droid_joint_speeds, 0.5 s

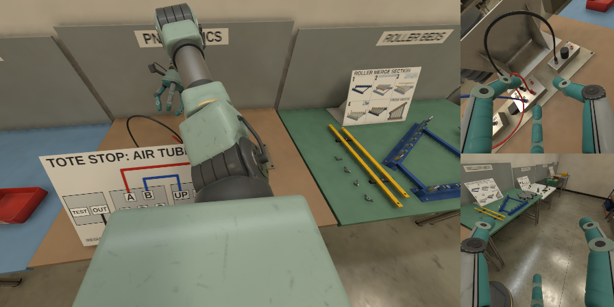R joints 101 114 -55 137 -78 62 -77, 317 -361 438, 83 43 -35, 28 -87 -40, 142, tips 0 -82 147, 71 41 147, -71 41 147. L joints 33 119 -120 53 -82 135 14, -171 630 224, -27 -73 -63, -95 32 3, 60, tips 0 37 146, 33 -19 146, -32 -19 147. Torso joints 388. Base. Head 85 49. Camera 27 79 570, 6 65 -76, 100 -9 0

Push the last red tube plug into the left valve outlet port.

done
